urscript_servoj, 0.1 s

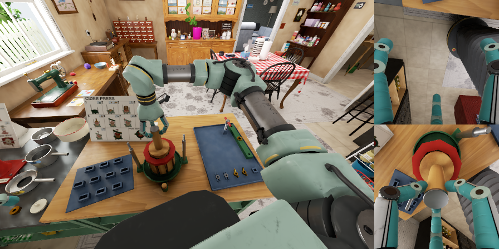R joints 99 19 -89 97 -118 113 38, 486 -31 297, 1 0 -100, -100 -5 -1, 32, tips 0 -25 146, 21 11 146, -20 11 145. L joints 102 79 -69 132 -125 148 -71, 294 381 364, 0 0 -100, 36 -93 0, 142, tips 0 82 147, 71 -41 147, -71 -41 147. Torso joints 430. Base. Head -22 43. Camera 106 -20 674, 67 -27 -69, -37 -93 1
servoj([1.7362, 0.3279, -1.5564, 1.6867, -2.0608, 1.9655, 0.6671]) # right
rq_move(197) # right
set_thumb([0.000, -0.025, 0.146]) # right
set_index([0.021, 0.011, 0.146]) # right
set_middle([-0.020, 0.011, 0.145]) # right
servoj([1.7770, 1.3861, -1.1962, 2.3083, -2.1864, 2.5794, -1.2409]) # left
rq_move(0) # left
set_thumb([0.000, 0.082, 0.147]) # left
set_index([0.071, -0.041, 0.147]) # left
set_middle([-0.071, -0.041, 0.147]) # left
set_torso([0.430])
set_base([0.000, 0.000, 0.0000])
set_head([-0.3773, 0.7532])

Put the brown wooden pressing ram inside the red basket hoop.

servoj([1.6781, 0.3318, -1.5740, 1.7059, -2.0972, 1.9206, 0.7009]) # right
rq_move(224) # right
set_thumb([0.000, -0.014, 0.141]) # right
set_index([0.008, 0.003, 0.140]) # right
set_middle([-0.008, 0.002, 0.139]) # right
